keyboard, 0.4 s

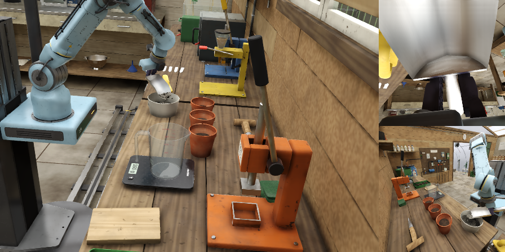R -133 524 1534, -27 92 29, -74 0 -68, 17. Camera 668, 3 45 89, 100 -7 0

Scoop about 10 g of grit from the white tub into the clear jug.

> a8 f22 w8 k12 l11 x17
